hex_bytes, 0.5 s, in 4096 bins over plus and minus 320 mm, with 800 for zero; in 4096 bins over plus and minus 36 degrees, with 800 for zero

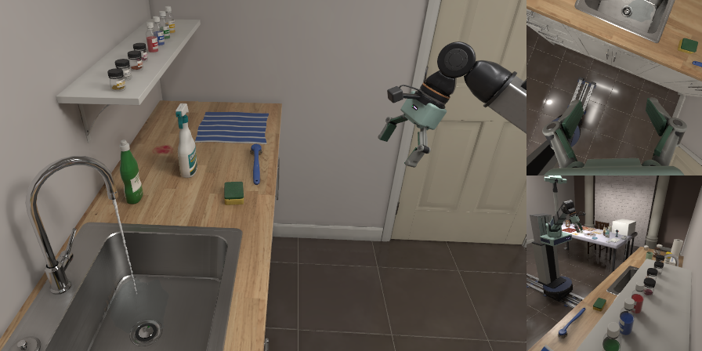R 295 487 837, -42 91 -7, -33 -8 94, 96. Base. Camera 1785, 0 55 84, 100 0 0

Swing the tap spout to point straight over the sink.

80080080080080080000096B8007FA
